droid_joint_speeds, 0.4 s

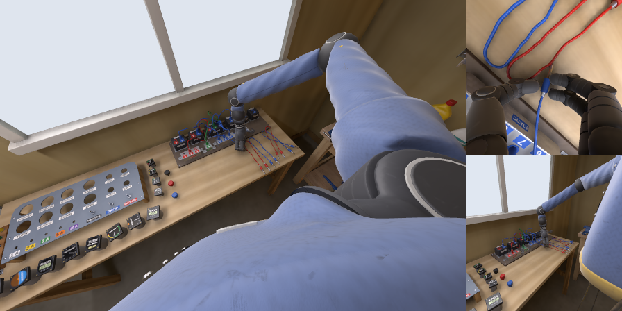R joints 85 42 -121 96 -66 -2 3, 668 -341 18, -17 -7 -98, -77 64 8, 16, tips 0 -20 159, 15 18 160, -15 19 161. Torso joints 912. Base. Head -24 57. Camera 122 -36 865, 50 -22 -84, -40 -92 0

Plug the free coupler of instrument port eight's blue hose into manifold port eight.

[-0.01, -0.02, 0.00, -0.02, -0.01, 0.00, 0.00, 0.90, 0.000, 0.000, 0.000, 0.000, 0.000, 0.000, 0.000, 0.000, 0.000, 0.000, 0.000, 0.000, 0.000, 0.00, 0.00]
